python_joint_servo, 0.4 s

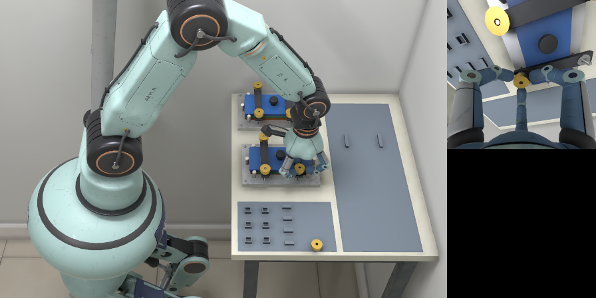R joints -8 14 119 -2 36 -32, 385 59 52, 0 0 -100, 75 66 0, 29, tips 0 -22 133, 20 11 132, -20 11 132. Torso joints 192. Base. Camera 194 -843 1209, 0 64 -77, 100 -1 -1
arm.servo_j([-0.143, 0.250, 2.073, -0.039, 0.637, -0.554])
arm.gripper.move(0.029)
arm.move_thumb(0.000, -0.022, 0.133)
arm.move_index(0.020, 0.011, 0.132)
arm.move_middle(-0.020, 0.011, 0.132)
torso.move(0.192)
base.move(0.000, 0.000, 0.000)

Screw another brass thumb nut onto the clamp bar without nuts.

arm.servo_j([-0.143, 0.251, 2.071, -0.040, 0.640, -1.471])
arm.move_index(0.020, 0.012, 0.132)
arm.move_middle(-0.019, 0.011, 0.132)
